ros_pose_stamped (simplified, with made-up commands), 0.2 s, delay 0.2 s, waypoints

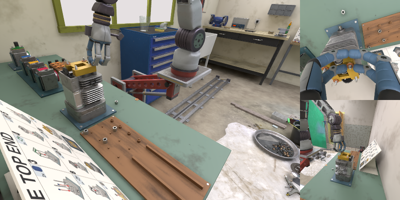R 181 -527 226, -5 -22 -97, 97 -25 1, 0, tips 19 -9 130, 18 4 130, -18 14 131, -18 -14 131. Camera 717 -840 445, -53 66 -53, 75 66 7
pose: {position: {x: 0.1810, y: -0.5274, z: 0.2261}, orientation: {x: 0.785, y: 0.609, z: -0.085, w: 0.072}}
gripper: {position: 0.0000}
thumb: {thumb_x: 0.0188, thumb_y: -0.0085, thumb_z: 0.1302}
index: {index_x: 0.0184, index_y: 0.0045, index_z: 0.1298}
middle: {middle_x: -0.0184, middle_y: 0.0142, middle_z: 0.1309}
ring: {ring_x: -0.0184, ring_y: -0.0142, ring_z: 0.1307}

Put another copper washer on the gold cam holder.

pose: {position: {x: 0.1810, y: -0.5274, z: 0.2221}, orientation: {x: 0.784, y: 0.611, z: -0.087, w: 0.071}}
gripper: {position: 0.0005}
thumb: {thumb_x: 0.0188, thumb_y: -0.0066, thumb_z: 0.1293}
index: {index_x: 0.0184, index_y: 0.0015, index_z: 0.1289}
middle: {middle_x: -0.0184, middle_y: 0.0103, middle_z: 0.1293}
ring: {ring_x: -0.0184, ring_y: -0.0105, ring_z: 0.1294}
